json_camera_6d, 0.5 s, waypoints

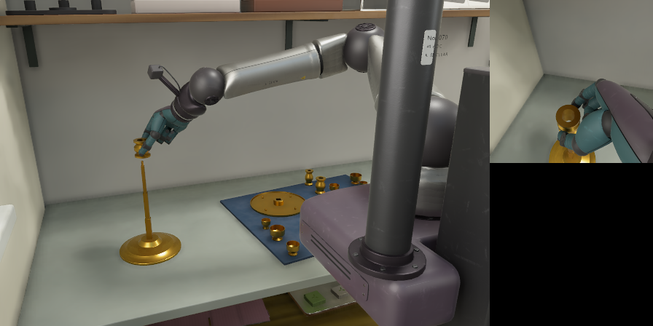R -241 -37 995, -58 81 10, -28 -32 91, 20, tips 16 23 124, 16 69 125, 6 45 63, -10 43 56, -22 42 51. Base. Camera 569, -1 -94 -34
{"arm": {"position": [-0.241, -0.037, 0.995], "rotation": [-0.763, -0.498, -0.412, -0.281, -0.318, 0.906], "gripper": 0.020, "thumb": [0.016, 0.023, 0.124], "index": [0.016, 0.069, 0.125], "middle": [0.006, 0.045, 0.063], "ring": [-0.010, 0.043, 0.056], "little": [-0.022, 0.042, 0.051]}, "base": [0.000, 0.000, 0.000]}

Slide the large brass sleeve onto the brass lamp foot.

{"arm": {"position": [-0.243, 0.111, 1.046], "rotation": [-0.776, -0.475, -0.415, -0.281, -0.328, 0.902], "gripper": 0.005, "thumb": [0.018, 0.041, 0.119], "index": [0.018, 0.053, 0.121], "middle": [0.006, 0.045, 0.063], "ring": [-0.010, 0.043, 0.056], "little": [-0.022, 0.042, 0.051]}, "base": [0.000, 0.000, 0.000]}
